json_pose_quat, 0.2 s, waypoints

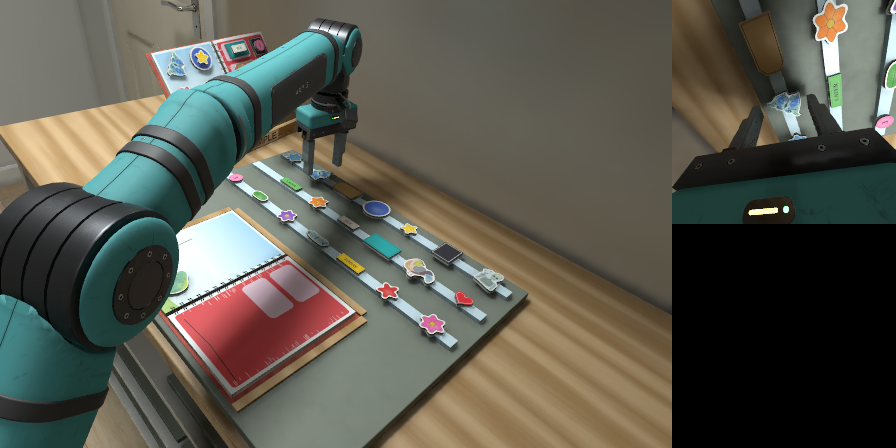R 953 328 54, 0 1 -100, -99 17 0, 62. Camera 345 -199 492, 64 50 -59, 66 -74 9
{"arm": {"position": [0.953, 0.328, 0.054], "rotation": [0.001, -0.646, 0.764, 0.003], "gripper": 0.062}}

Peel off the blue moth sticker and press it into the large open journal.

{"arm": {"position": [0.953, 0.328, 0.042], "rotation": [0.000, -0.646, 0.764, -0.003]}}
